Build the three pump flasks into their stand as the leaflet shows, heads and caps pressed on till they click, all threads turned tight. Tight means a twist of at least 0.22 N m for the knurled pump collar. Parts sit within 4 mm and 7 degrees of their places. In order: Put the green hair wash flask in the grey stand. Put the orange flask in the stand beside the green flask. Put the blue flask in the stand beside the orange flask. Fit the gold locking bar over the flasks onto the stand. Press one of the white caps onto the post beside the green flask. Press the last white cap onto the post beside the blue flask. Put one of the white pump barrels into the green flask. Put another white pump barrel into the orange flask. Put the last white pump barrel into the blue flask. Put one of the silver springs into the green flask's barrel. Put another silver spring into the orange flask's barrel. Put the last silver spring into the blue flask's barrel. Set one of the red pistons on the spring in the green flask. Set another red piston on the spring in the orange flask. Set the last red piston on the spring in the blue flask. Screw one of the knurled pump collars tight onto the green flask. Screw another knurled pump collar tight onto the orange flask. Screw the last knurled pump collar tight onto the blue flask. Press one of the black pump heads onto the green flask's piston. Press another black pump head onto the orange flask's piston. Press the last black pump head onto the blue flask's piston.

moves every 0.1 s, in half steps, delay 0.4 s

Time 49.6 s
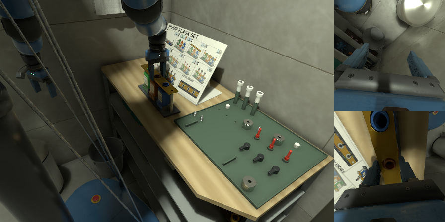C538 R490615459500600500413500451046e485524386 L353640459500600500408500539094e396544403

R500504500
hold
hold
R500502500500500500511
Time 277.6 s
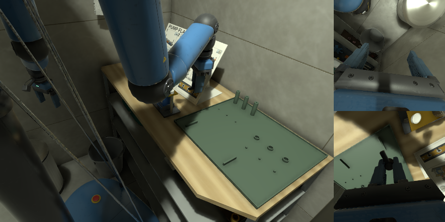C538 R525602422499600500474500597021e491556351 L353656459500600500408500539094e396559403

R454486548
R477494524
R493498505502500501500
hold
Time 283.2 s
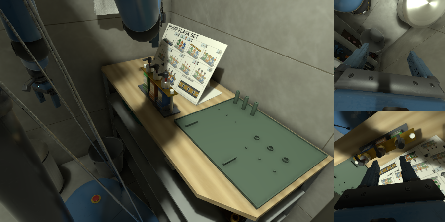C538 R486579467498600499474500597050e483536390 L353656459500600500408500539094e396559403

hold
hold
hold
hold
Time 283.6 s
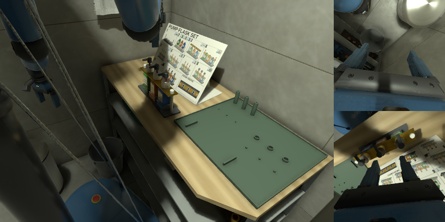C538 R486579467498600499474500597050e483536390 L353656459500600500408500539094e396559403

hold
hold
hold
hold
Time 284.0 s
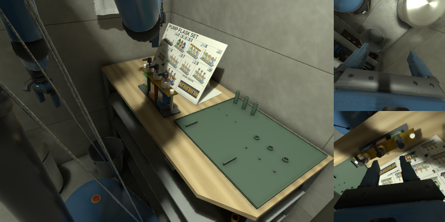C538 R486579467498600499474500597050e483536390 L353656459500600500408500539094e396559403

hold
hold
hold
hold
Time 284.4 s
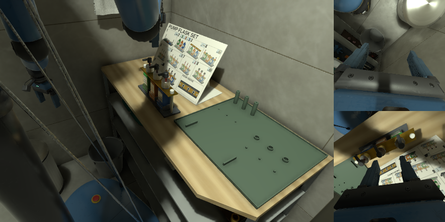C538 R486579467498600499474500597050e483536390 L353656459500600500408500539094e396559403

done
